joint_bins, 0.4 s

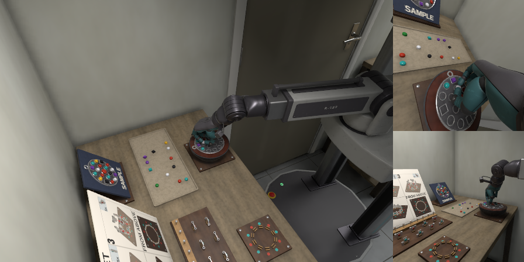R joints 8 90 40 -22 -64 43, 646 -134 66, -4 3 -100, 70 -71 -5, 0, tips 18 37 104, 19 58 104, 7 33 76, -8 29 68, -17 31 61. Torso joints 592. Base. Camera 882 548 828, -21 -69 -69, -96 29 0

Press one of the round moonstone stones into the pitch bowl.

128 124 129 127 132 130 1 128 128 128 128 128 128 128 128 128 128 128 128 128 128 128 128 128 128 128
